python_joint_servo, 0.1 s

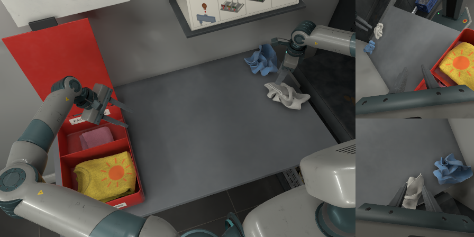R joints 82 47 -95 82 -95 72 -18, 703 -352 129, 11 6 -99, 80 -60 5, 51. L joints 90 56 -99 82 -56 70 -118, 648 320 224, -3 -55 -84, -70 61 -38, 46. Torso joints 743. Base. Camera 2 270 1126, 54 -12 -83, -30 -95 -6
right.servo_j([1.437, 0.824, -1.650, 1.427, -1.652, 1.255, -0.308])
right.gripper.move(0.051)
left.servo_j([1.573, 0.978, -1.727, 1.433, -0.984, 1.220, -2.064])
left.gripper.move(0.046)
torso.move(0.743)
base.move(0.000, 0.000, 0.000)

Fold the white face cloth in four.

right.servo_j([1.423, 0.813, -1.642, 1.395, -1.654, 1.234, -0.255])
left.servo_j([1.520, 0.985, -1.702, 1.466, -0.871, 1.187, -1.961])
